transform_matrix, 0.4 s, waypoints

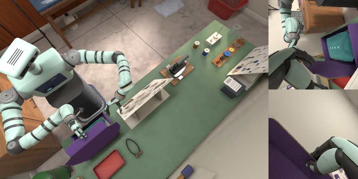R 576 1 284, 88 1 -47, 47 0 88, 0, tips 13 35 103, 18 44 106, 4 44 105. L 579 213 277, 59 -37 -72, 55 83 3, 60, tips 12 -3 105, 17 -75 105, 4 -76 106. Base. Camera 804 227 1078, -31 20 -93, 64 77 -5
right matrix: -0.006 0.472 0.882 0.576 1.000 0.001 0.007 0.001 0.002 0.882 -0.472 0.284; gripper: 0.000; thumb: 0.013 0.035 0.103; index: 0.018 0.044 0.106; middle: 0.004 0.044 0.105
left matrix: -0.592 0.552 0.587 0.579 0.414 0.833 -0.366 0.213 -0.691 0.027 -0.722 0.277; gripper: 0.060; thumb: 0.012 -0.003 0.105; index: 0.017 -0.075 0.105; middle: 0.004 -0.076 0.106
base: 0.000 0.000 0.000

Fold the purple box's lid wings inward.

right matrix: -0.006 0.374 0.928 0.570 1.000 0.004 0.004 0.001 -0.003 0.928 -0.374 0.255; thumb: 0.017 0.061 0.089; index: 0.015 0.021 0.094; middle: 0.004 0.034 0.100
left matrix: -0.593 0.552 0.586 0.581 0.414 0.833 -0.366 0.213 -0.690 0.025 -0.723 0.276
